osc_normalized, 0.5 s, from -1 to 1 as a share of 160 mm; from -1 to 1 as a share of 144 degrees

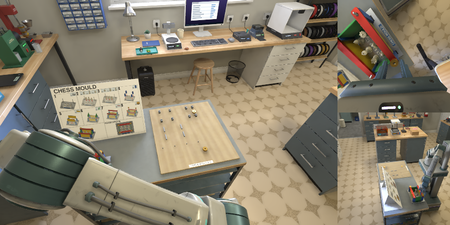R 340 524 104, 1 1 -100, -89 45 0, 35. Base. Camera 4 139 747, 70 -10 -71, -15 -99 0

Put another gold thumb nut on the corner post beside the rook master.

[0.052, -0.346, 0.173, 0.000, 0.000, 0.045, 0.37, 0.000, 0.000, 0.000]
